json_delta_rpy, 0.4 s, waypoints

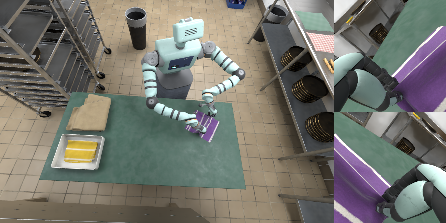R 626 15 63, -1 15 -99, 73 68 9, 0, tips 14 28 104, 17 41 105, 4 41 104. L 530 141 63, 15 -5 -99, -84 -54 -10, 0, tips 12 -29 104, 19 -41 105, 5 -43 106. Base. Camera 859 -413 1147, -39 19 -90, 31 95 7

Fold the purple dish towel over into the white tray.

{"right": {"position": {"x": 0.1, "y": 0.1, "z": 41.3}, "rotation": {"roll": -0.2, "pitch": 0.6, "yaw": 0.0}, "thumb": {"thumb_x": 1.0, "thumb_y": 20.2, "thumb_z": -7.8}, "index": {"index_x": -0.2, "index_y": -12.7, "index_z": -6.0}, "middle": {"middle_x": 0.2, "middle_y": -5.0, "middle_z": -2.6}}, "left": {"position": {"x": 0.3, "y": 0.7, "z": 42.5}, "rotation": {"roll": -0.7, "pitch": 0.6, "yaw": 0.0}, "thumb": {"thumb_x": 2.6, "thumb_y": -17.0, "thumb_z": -6.8}, "index": {"index_x": -2.8, "index_y": 14.4, "index_z": -6.7}, "middle": {"middle_x": -0.7, "middle_y": 7.7, "middle_z": -3.8}}, "base": {"forward": -0.1, "left": -0.5, "turn_left": 0.0}}
